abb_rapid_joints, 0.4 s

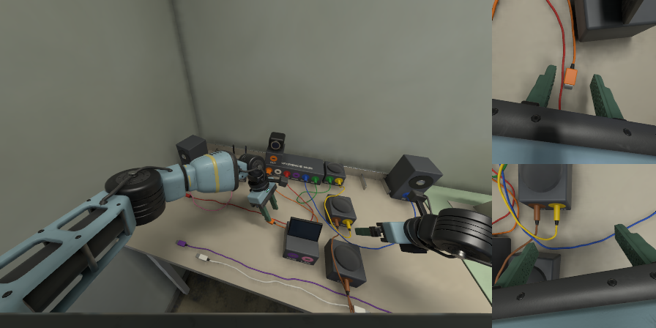R joints 103 92 -115 134 -129 56 54, 361 -400 115, 48 0 -88, 1 -100 0, 106. L joints 86 1 -94 60 -75 68 -70, 462 -94 64, -24 -37 -90, -84 55 0, 48. Torso joints 506. Base. Head 0 40. Camera 113 0 591, 76 0 -64, 0 -100 0
T_ROB_R: MoveAbsJ [103.1,91.9,-114.5,134.1,-129.4,55.8,54.3], vmax, fine, tool0;
T_ROB_R: g_MoveTo 105.9;
T_ROB_L: MoveAbsJ [86.1,1.2,-94.3,59.9,-75.1,68.4,-70.1], vmax, fine, tool0;
T_ROB_L: g_MoveTo 48.2;
Set_torso [506.4];
Set_base [0.0,0.0,0.0];
Set_head [0.1,40.1];

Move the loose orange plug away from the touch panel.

T_ROB_L: MoveAbsJ [84.0,0.4,-94.8,57.0,-75.6,67.5,-72.5], vmax, fine, tool0;
T_ROB_L: g_MoveTo 31.2;
Set_base [-0.1,-0.3,0.0];
